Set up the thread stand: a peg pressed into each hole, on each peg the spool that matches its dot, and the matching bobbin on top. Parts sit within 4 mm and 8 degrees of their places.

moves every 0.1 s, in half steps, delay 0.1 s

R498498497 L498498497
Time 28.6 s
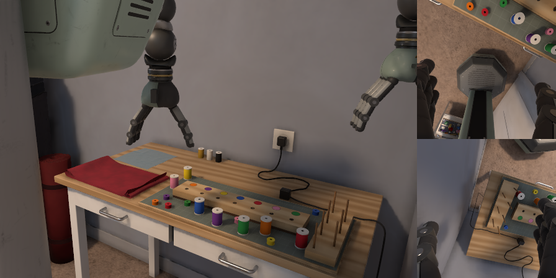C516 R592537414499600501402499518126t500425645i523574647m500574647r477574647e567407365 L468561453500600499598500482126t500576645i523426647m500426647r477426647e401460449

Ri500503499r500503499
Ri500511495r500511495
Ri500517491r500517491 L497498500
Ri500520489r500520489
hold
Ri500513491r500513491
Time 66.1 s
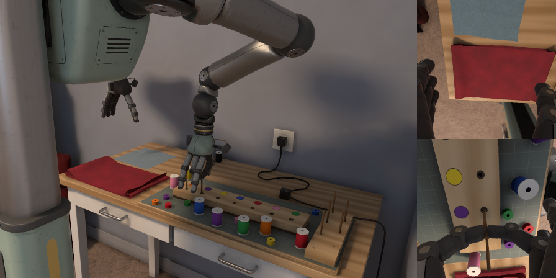C516 R494605493497600495447495415000t500490628i523579645m500507630r477578645e546496457 L415573567500600500584500446126t500576645i523426647m500426647r477426647e351468553

hold
R501512494t500514491m500477484
R500508497t500505497m500491495
R500502497t500499500m500499500
Rm500500501
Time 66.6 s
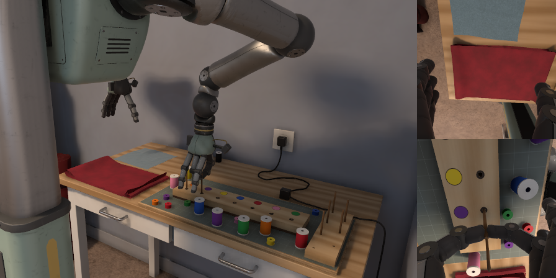C516 R494605493497600495447494415000t500490628i523578645m500507630r477578645e546496457 L415573567500600499584500446126t500576645i523426647m500426647r477426647e351468553

Rt500499500m500501500
R500500497t500499500m500501500
R500496497t500496500i500502499m500503499r500502499
R500482497t500492500i500509495m500509499r500509496
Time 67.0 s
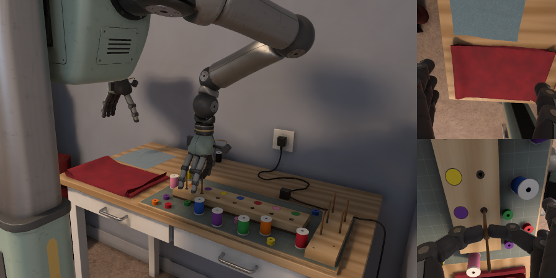C516 R494605494497600494447494415002t500488628i523578645m500508630r477578645e546496457 L415573568500600499584500446126t500576645i523426647m500426647r477426647e351468552

R505468493t500490501i500514492m500510500r500513493
R533472477t500494501i500517489m500507501r500517490
R561482458502500499500t500498501i500513491r500516490
R578492444i500511492r500512491
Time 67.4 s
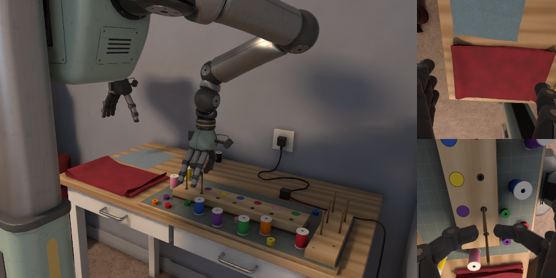C516 R497600492497600495447494415019t500480628i523590639m500517630r477589639e549493454 L415573568500600499584500446126t500576645i523426647m500426647r477426647e351468552

R586496441503500500500r500508494
R587498439i500506496e541478410
R586498441502500499500
R584498442
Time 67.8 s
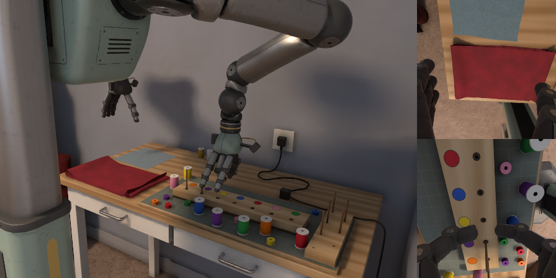C516 R515599479497600496447495415019t500480629i523601631m500518630r477602630e559489435 L415572567500600499584500446126t500576645i523426647m500426647r477426647e351468552

R586498441502500499500
R587500439i500502498
R586500441502500499500
R584500442
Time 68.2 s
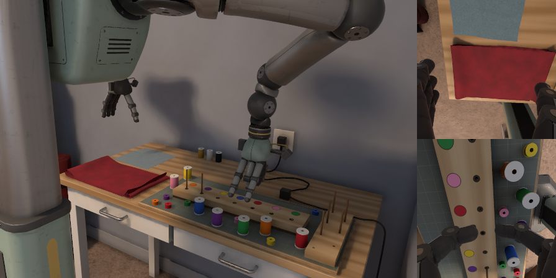C516 R535599466498600497447496415019t500481629i523601631m500518630r477602629e564485414 L415573567500600499584500446126t500576645i523426647m500426647r477426647e351468552

R586498441502500499500e499482427
R584498442
R585498443502500499500
R584500442
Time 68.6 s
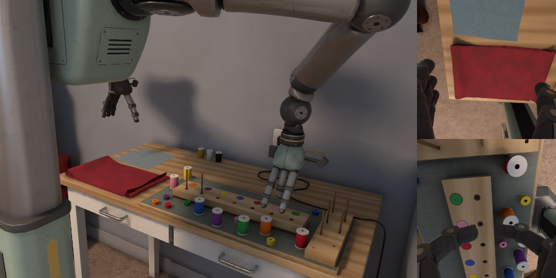C516 R554599453499600498447498415019t500481629i523601631m500518630r477602629e564482396 L415573567500600499584500446126t500576645i523426647m500426647r477426647e351468552

R579500446502500499500
R559498459
R539498472
R516498488
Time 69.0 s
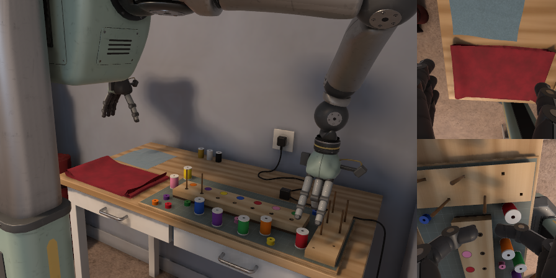C516 R571599442499600500448499415019t500481629i523601631m500518630r477602629e562481384 L415572567500600500584500446126t500576645i523426647m500426647r477426647e351468552

hold
R499498498
hold
R499500498t500502500i500502498m500498500
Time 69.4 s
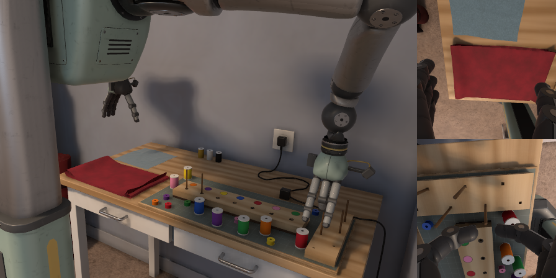C516 R574599441499600499448499415019t500481629i523601631m500518630r477602629e561481383 L415573567500600500584500446126t500576645i523426647m500426647r477426647e351468552

R497512500502500499500t500505500m500495500
R496526501
R496530501t500504500i500502498m500495500
R498528501500502497500t500504500m500495500
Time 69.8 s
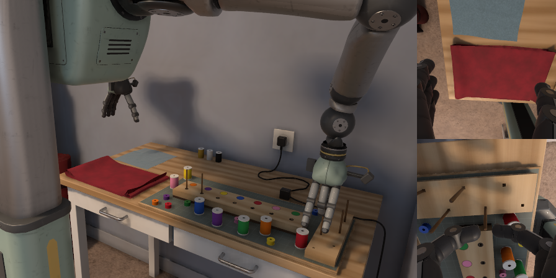C516 R574603441500600500448500415012t500484629i523601631m500514631r477602629e562482384 L415572567500600500584500446126t500576645i523426647m500426647r477426647e351468552

R498516501m500495500
R497504500t500503500m500495500
Rt500504500m500495500
Rt500504500m500495500
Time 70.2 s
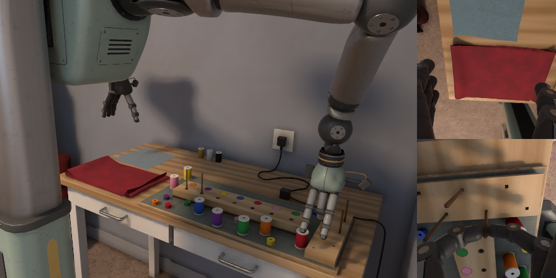C516 R574606441501600500447500415004t500487629i523600631m500509631r477602629e562483387 L415572567500600500584500446126t500576645i523426647m500426647r477426647e351468552

Rt500503498i500502498m500495497
R497496500t500509493i500499500m500484488r500497502
R499484498t500516487i500497503m500475478r500494505
R499468498t500517486i500494504m500473476r500493505
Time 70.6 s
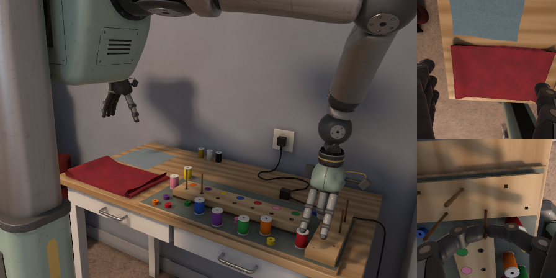C516 R573606441501600500447500415000t500489629i523598633m500507630r477600631e562483386 L415572567500600500584500446126t500576645i523426647m500426647r477426647e351468552

R500450500t500518487i500494504m500472477r500494505
R492442503i500494504r500494505
R462460522i500493504m500472476r500493504e503488508
R431486541500498500500i500493504r500493505e510496535
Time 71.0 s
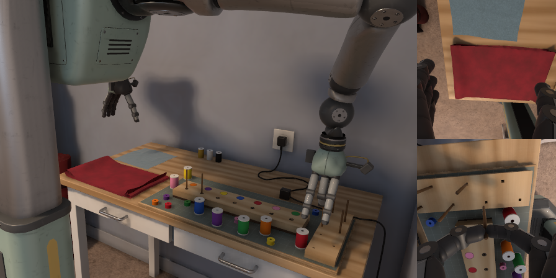C516 R572596442501600500447501416000t500490628i523591638m500507630r477594636e561481382 L415572567500600500584500446126t500576645i523426647m500426647r477426647e351468552

R415496551i500493504e514498550
R413500551i500493504r500493504
R415498551i500493504r500495503
R415498551498500501500
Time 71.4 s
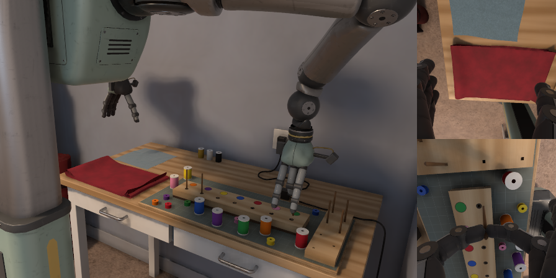C516 R554595453501600500447500415000t500490628i523583643m500507630r477586642e563480391 L415573567500600499584500446126t500576645i523426647m500426647r477426647e351468553

R417500550497500502500i500496502r500497501
R415500551
R415500551498500501500
R417500550497500502500i500499500m500472475r500496501e489512600
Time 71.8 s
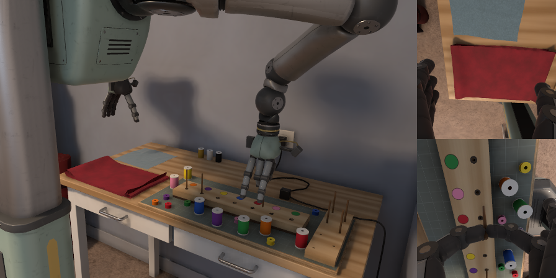C516 R535595465500600498447498415000t500490628i523579645m500507630r477582643e565483408 L415572567500600500584500446126t500576645i523426647m500426647r477426647e351468552

R415502551e483512602
R417504550498500501500e476516600
R419504548497500502500e470518597
R425504546
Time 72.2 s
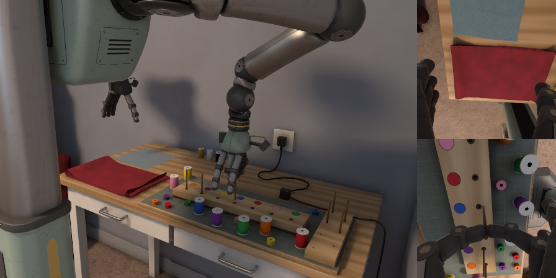C516 R517596476498600496447496415000t500490628i523578645m500507630r477578644e561486430 L415573567500600500584500446126t500576645i523426647m500426647r477426647e351468552

R442508536
R466510519500500500500
R483504508
hold
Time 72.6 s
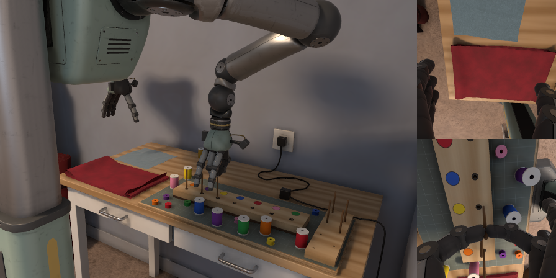C516 R505598484498600495447494415000t500490628i523578645m500507630r477578644e556489444 L415573568500600499584500446126t500576645i523426647m500426647r477426647e351468552

hold
hold
R504500505
R509502511
